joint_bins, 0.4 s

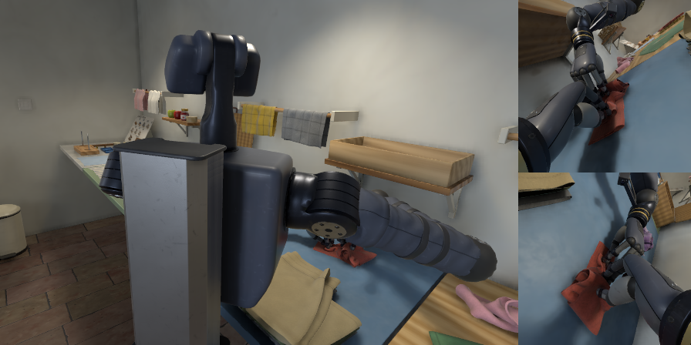R joints 38 64 -44 106 77 -61 -42, 512 -308 43, 19 -22 -96, 38 91 -14, 7, tips 15 34 125, 21 56 126, 4 56 126, -13 50 122, -28 52 109. L joints 60 -13 -71 27 135 -59 -99, 533 -236 18, -12 -61 -79, 15 77 -62, 0, tips 11 -50 121, 20 -47 124, 2 -52 125, -13 -47 122, -28 -49 109. Torso joints 656. Base. Camera -454 -217 556, 93 24 -27, 27 -96 5

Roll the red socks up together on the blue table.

135 128 121 135 107 114 131 13 128 128 128 128 128 128 128 128 128 128 128 128 128 128 128 128 128 128 128 128 128 128 0 128 128 128 128 128 128 128 128 128 128 128 128 128 128 128 128 128 128 128
